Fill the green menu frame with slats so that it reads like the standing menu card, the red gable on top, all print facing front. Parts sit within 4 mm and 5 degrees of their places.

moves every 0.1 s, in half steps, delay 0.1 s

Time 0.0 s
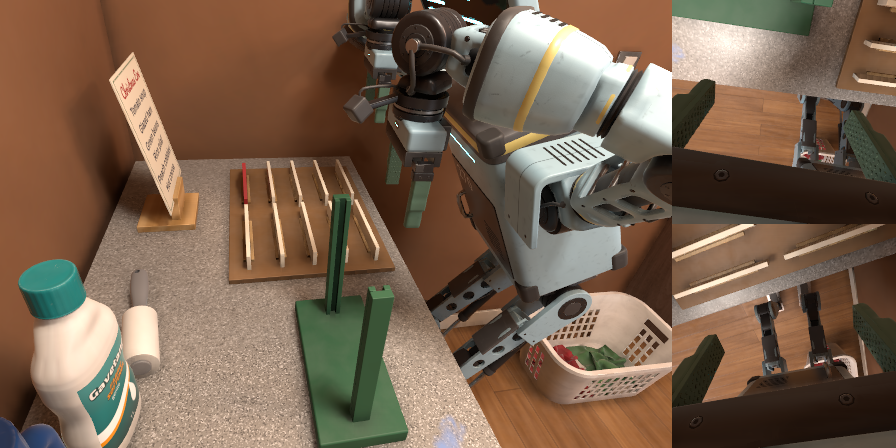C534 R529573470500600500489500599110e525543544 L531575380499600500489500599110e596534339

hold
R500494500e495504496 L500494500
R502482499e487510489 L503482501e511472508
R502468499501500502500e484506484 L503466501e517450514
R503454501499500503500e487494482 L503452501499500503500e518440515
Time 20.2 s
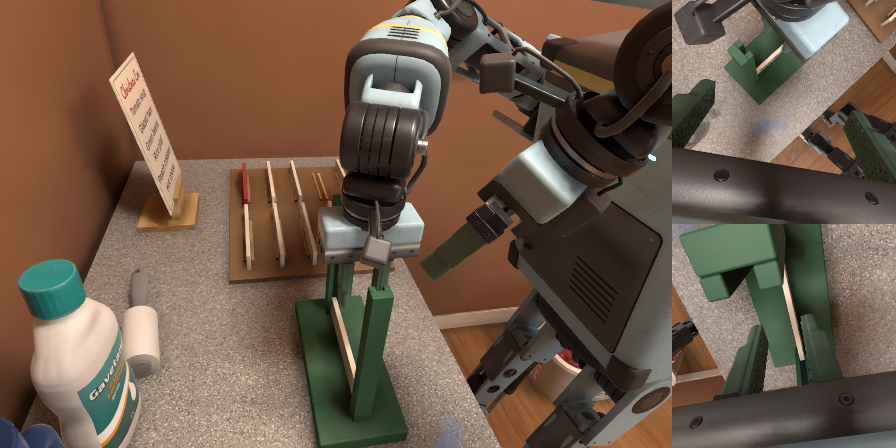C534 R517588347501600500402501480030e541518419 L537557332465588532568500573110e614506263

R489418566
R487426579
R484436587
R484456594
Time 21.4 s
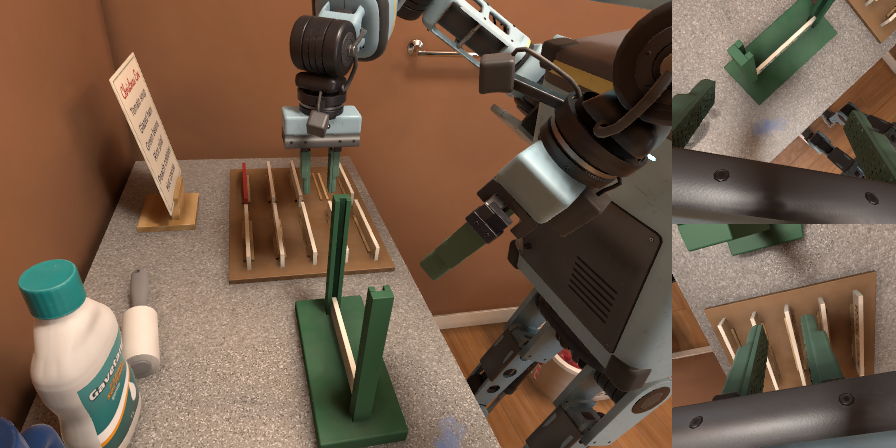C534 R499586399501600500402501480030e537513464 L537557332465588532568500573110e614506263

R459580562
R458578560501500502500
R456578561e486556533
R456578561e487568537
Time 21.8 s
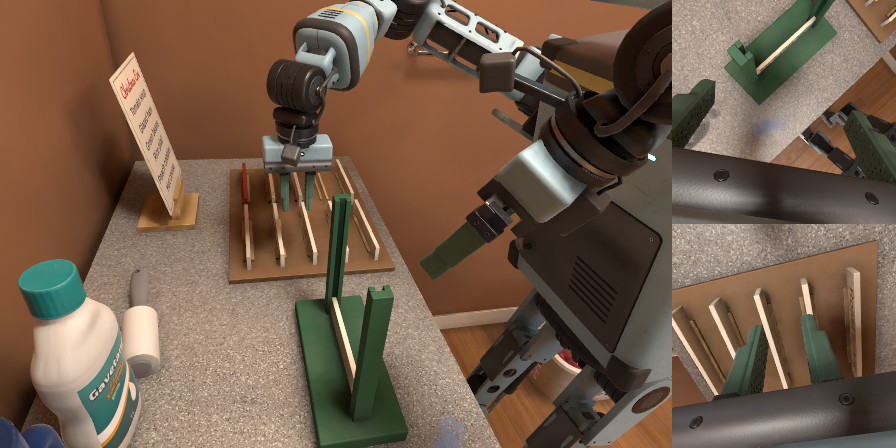C534 R490601411501600500402501480030e534521469 L537557332465588532568500573110e614506263

R462574558
R470556544
R480536530499500503500
R490518515
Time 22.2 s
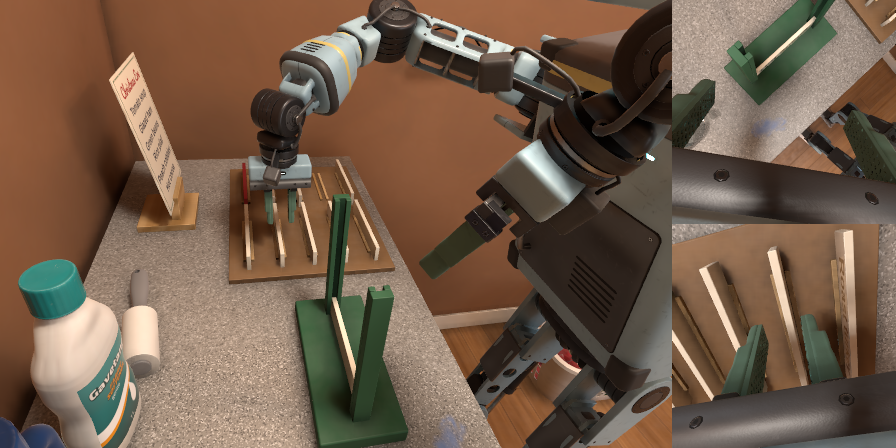C534 R482616422500600500402500480030e531534475 L537557332465588532568500573110e614506263

hold
hold
hold
R501512497e498514501
R503526496e495530503
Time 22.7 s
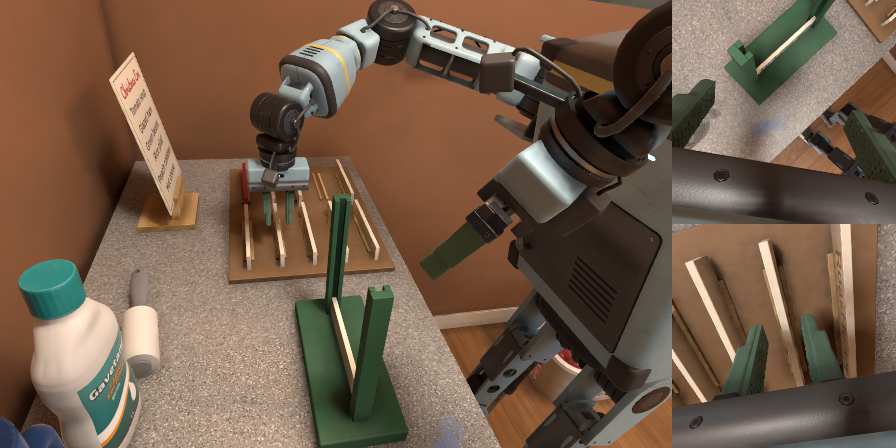C534 R482617423500600500402500480030e531535476 L537557332465588532568500573110e614505263

R502540499e494532501
R502544499
R500536500
R502526499
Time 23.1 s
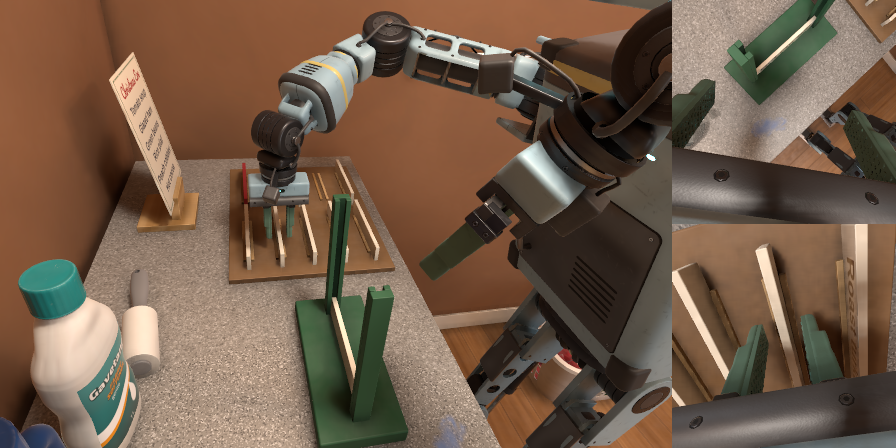C534 R482626422500600500402500481030e530541476 L537557332465588532568500573110e614506263

R500516500
R500506500
hold
R500500500502500499470
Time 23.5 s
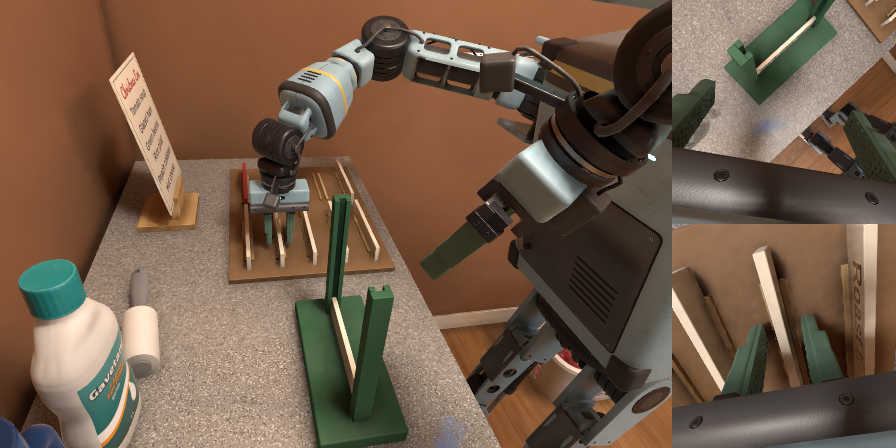C534 R482628422500600500402500481030e530542475 L537557332465588532568500573110e614506263

hold
hold
hold
hold
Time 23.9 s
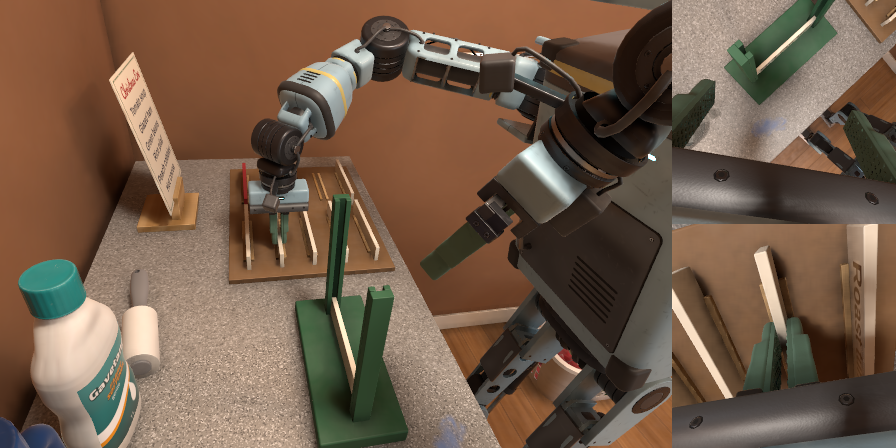C534 R482628422500600501402500481007e530542475 L537557332465588532568500573110e614506263

hold
R500498500
R500482500
R502458499
R504430495
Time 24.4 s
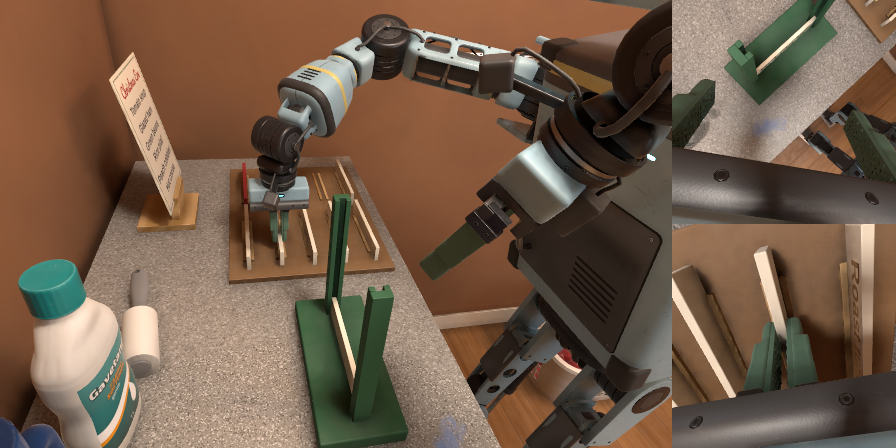C534 R482624422500600500402500481007e530540476 L537557332465588532568500573110e614506263

R511408491
R522400483
R530404476502500499500
R536406471
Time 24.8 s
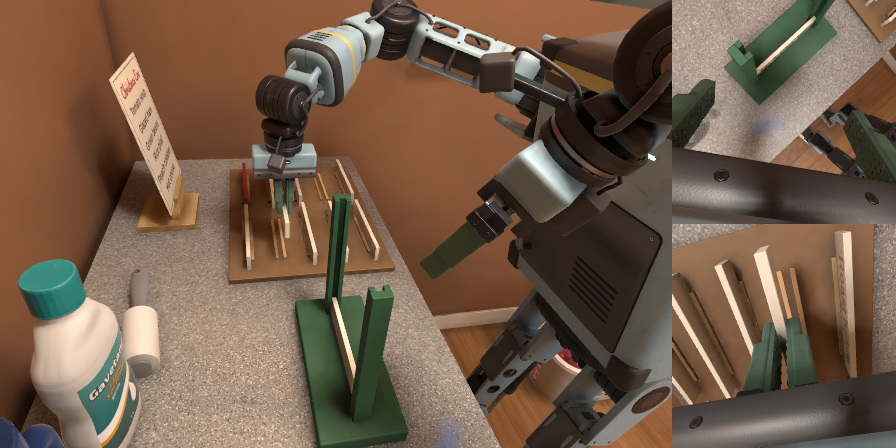C534 R487603419500600501402500481007e533530478 L537557332465588532568500573110e614506263

R538406470502500499500
R539404471502500499500e517444490
R539406471
R537406468502500499500
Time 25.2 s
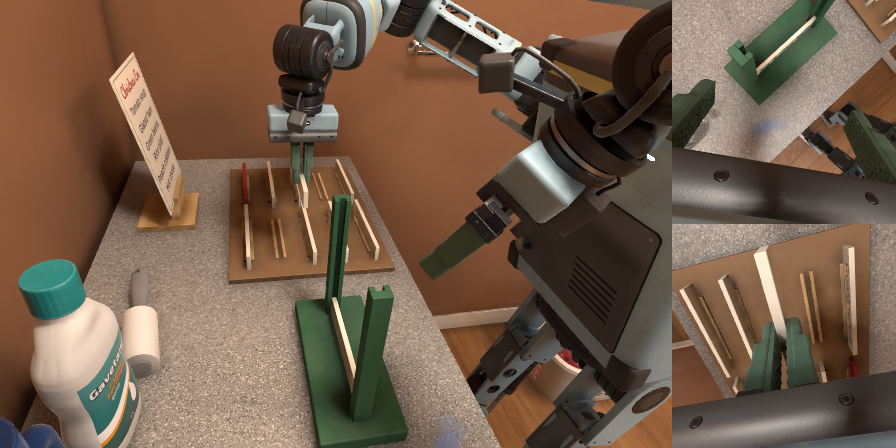C534 R495583413500600502402500481007e537518477 L537557332465588532568500573110e614506263

R538408462
R535418448502500499500
R534432433
R531452416503500501500
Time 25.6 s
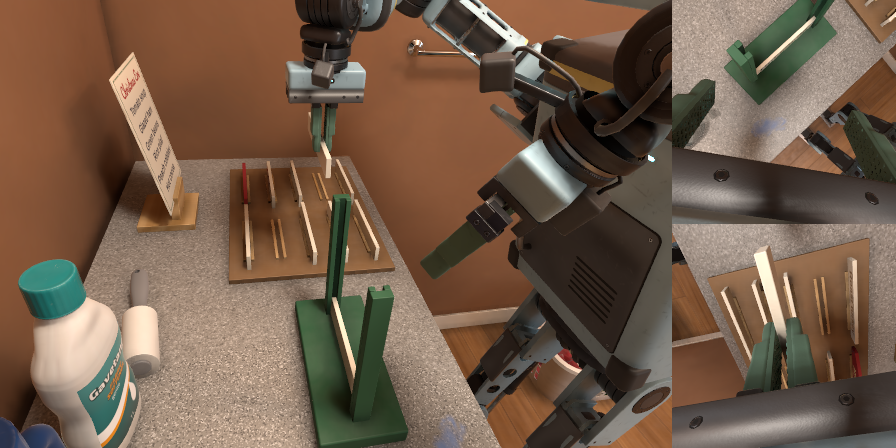C534 R504565402501600503402501480007e540509469 L537557332465588532568500573110e614506263

R526472403
R520488397
R517496396
R517500396
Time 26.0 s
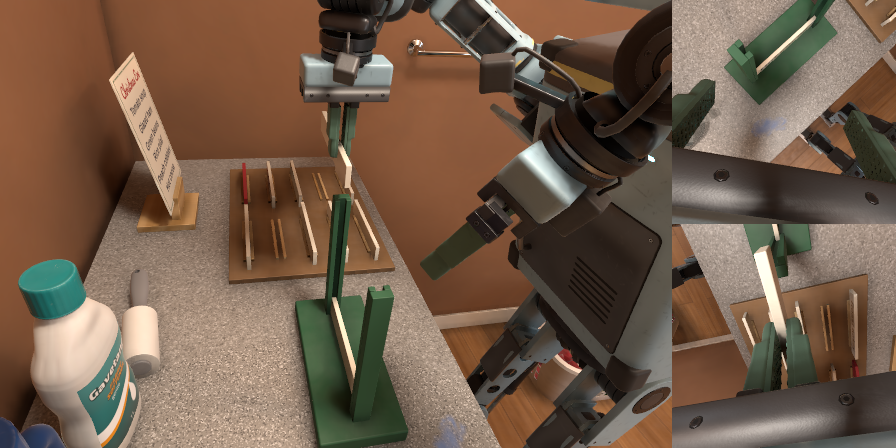C534 R509561381500600504402501480007e539507450 L537557332465588532568500573110e614506263

R517500396
R516498394
R516500394
R518506401
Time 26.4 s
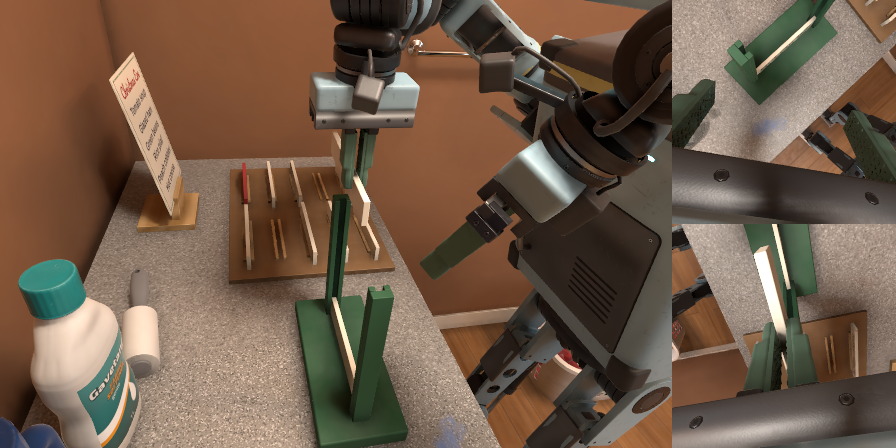C534 R514561358501600504402502480007e542510428 L537557332465588532568500573110e614506263

R516512413
R508522445
R503530477
R499522498
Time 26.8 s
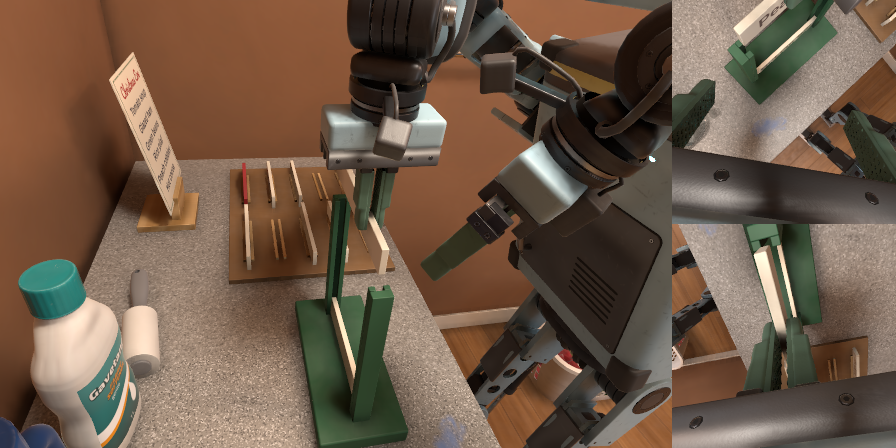C534 R517565345501600504402501480007e544515415 L537557332465588532568500573110e614506263

hold
hold
hold
R502506499503500501500
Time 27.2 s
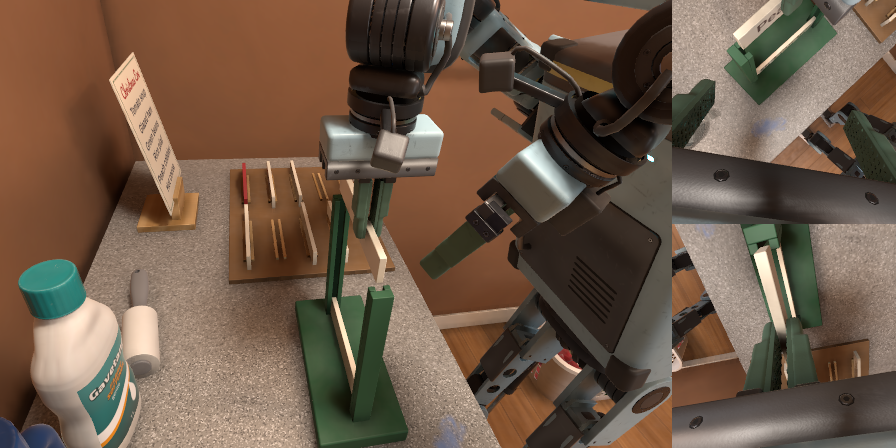C534 R517566345501600504402501480007e544515416 L537557332465588532568500573110e614506263

R502512499
R503516496
R502518495
R502520495
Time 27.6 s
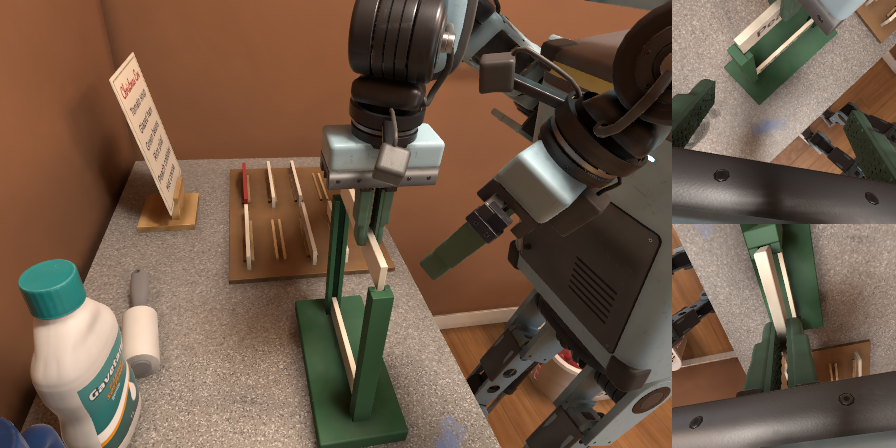C534 R517569345500600505402501480007e544516415 L537557332465588532568500573110e614506263

R501522497498500501500
R502532499496500500500e494502517
R501546502492500498500e487506521
R502564499e485518515
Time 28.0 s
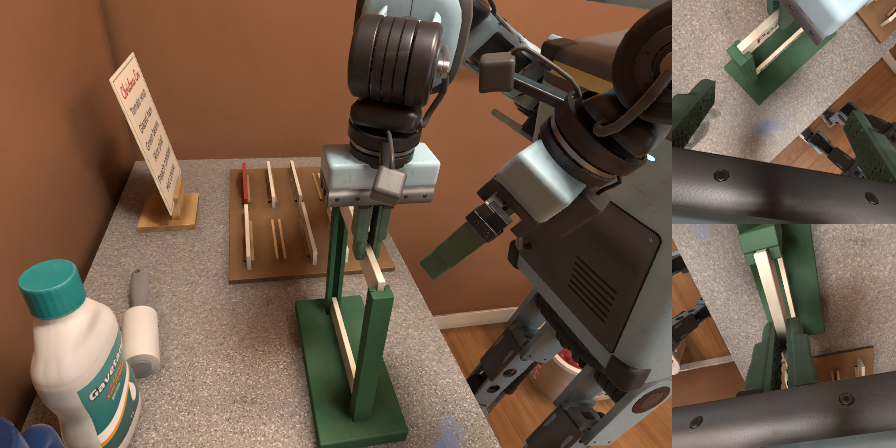C534 R517576345500600502402501480007e542517417 L537557332465588532568500573110e614506263

R502580499e482532505
R502586499
R502586499500500500500
R502584499
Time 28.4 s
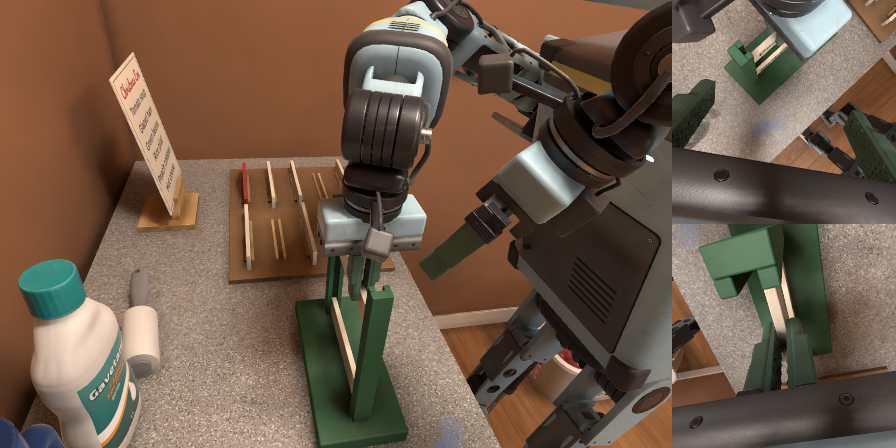C534 R517594345501600501402501480007e538525417 L537557332465588532568500573110e614506263

R503586498
R503586498
R503582498
R503560498
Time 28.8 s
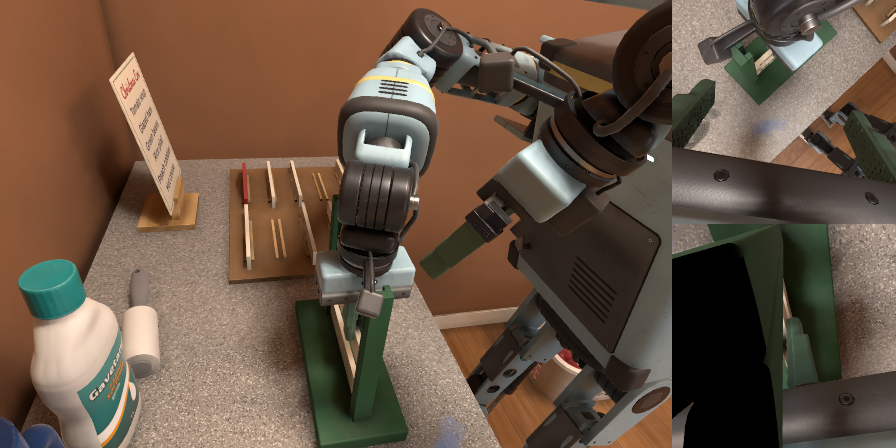C534 R517612345500600501402500481007e537534416 L537557332465588532568500573110e614506263

R503532498
R503512498
hold
hold
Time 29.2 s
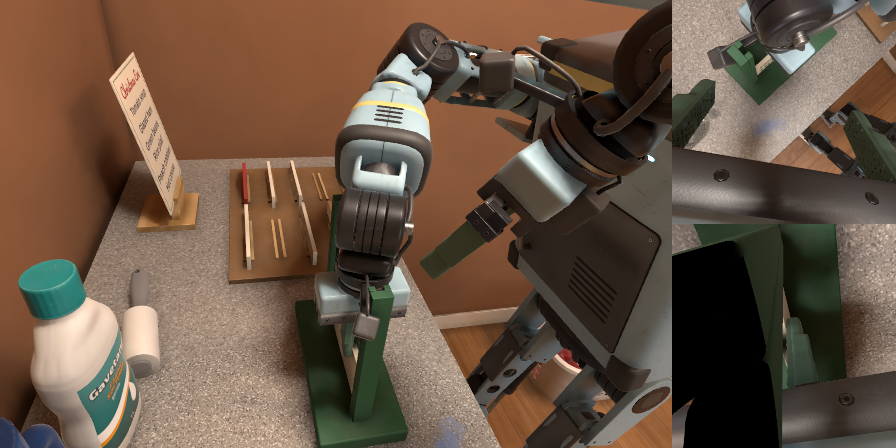C534 R517616345500600501402500480007e536536415 L537557332465588532568500573110e614506263

hold
R503502498500500500523
hold
hold
hold
